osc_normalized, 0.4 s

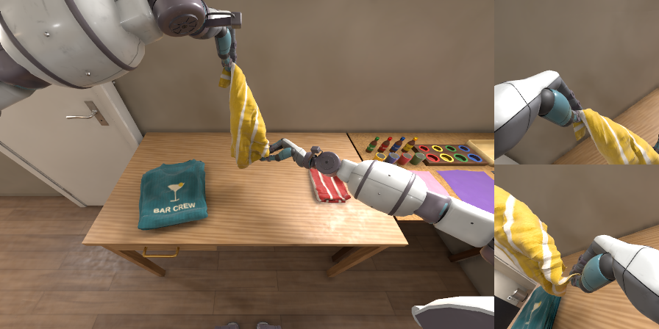R 631 -69 1003, -6 93 -36, 100 7 0, 0, tips 20 49 153, 31 63 155, 6 59 154. L 680 51 1347, 37 -12 -92, -91 17 -38, 0, tips 18 -48 154, 29 -63 155, 5 -60 154. Base. Head 0 49. Camera 106 0 1546, 66 0 -75, 0 -100 0

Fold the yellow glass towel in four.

[0.031, -0.136, 0.204, -0.167, -0.088, 0.130, 1.00, 0.000, 0.000, 0.000, 0.000, 0.000, 0.000, 0.000, 0.000, 0.000, 0.004, 0.110, -0.094, -0.093, 0.072, -0.008, 1.00, 0.000, 0.000, 0.000, 0.000, 0.000, 0.000, 0.000, 0.000, 0.000, 0.000, 0.000, 0.000, 0.000, 0.000]
